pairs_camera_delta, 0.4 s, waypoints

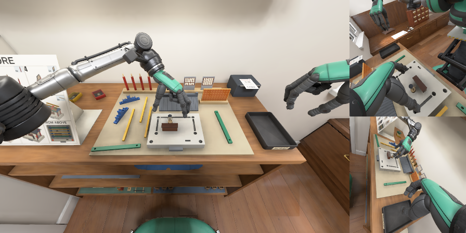R 330 -24 301, -1 67 74, -77 -48 43, 31, tips 15 24 124, 24 69 125, 6 70 125, -10 40 66, -21 39 60. L -18 -19 419, -7 89 46, -97 -17 18, 96, tips 15 11 123, 23 -104 125, 5 -102 125, -9 -40 66, -21 -39 59. Base. Head 0 33. Camera 391, 0 -68 -73

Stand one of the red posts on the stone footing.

R: position x=+0 y=+0 z=+0 grip=+1 thumb thumb_x=+0 thumb_y=+1 thumb_z=+0 index index_x=+0 index_y=+0 index_z=+0 middle middle_x=+0 middle_y=+0 middle_z=+0 ring ring_x=+0 ring_y=+0 ring_z=-1 little little_x=+0 little_y=+0 little_z=+0 | L: position x=-3 y=-12 z=-5 rotation rx=+0.5 ry=-1.0 rz=-1.1 grip=-12 thumb thumb_x=+0 thumb_y=-8 thumb_z=+1 index index_x=+1 index_y=+12 index_z=+1 middle middle_x=+1 middle_y=+9 middle_z=-1 ring ring_x=+0 ring_y=+0 ring_z=-1 little little_x=+0 little_y=+0 little_z=+0 | base forward=+0 left=+0 turn_left=+0.0 | head pan=-0.1 tilt=-0.1
